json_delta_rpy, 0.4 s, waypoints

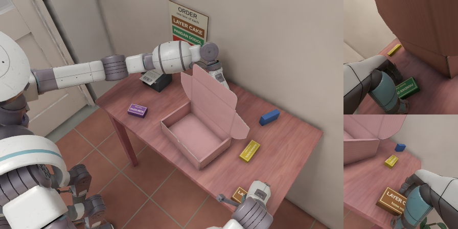R 673 -576 25, 1 1 -100, 96 26 1, 74, tips 22 11 153, 30 106 155, 6 105 155. L 880 -146 23, -1 -6 -100, 11 99 -7, 61, tips 21 -18 153, 30 -99 154, 6 -99 154. Base. Camera 327 -661 964, 29 51 -81, 83 -56 -6

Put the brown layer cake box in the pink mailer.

{"right": {"position": {"x": -0.2, "y": 0.2, "z": -11.1}, "thumb": {"thumb_x": 0.1, "thumb_y": -0.4, "thumb_z": 0.0}, "index": {"index_x": -0.1, "index_y": 0.3, "index_z": 0.0}, "middle": {"middle_x": 0.0, "middle_y": 0.1, "middle_z": -0.1}}, "left": {"position": {"x": 0.0, "y": -0.1, "z": -0.2}, "rotation": {"roll": 0.0, "pitch": 0.0, "yaw": 0.5}, "index": {"index_x": 0.0, "index_y": -0.1, "index_z": 0.2}, "middle": {"middle_x": -0.1, "middle_y": -0.8, "middle_z": 0.2}}, "base": {"forward": 0.6, "left": 0.1, "turn_left": 0.0}}
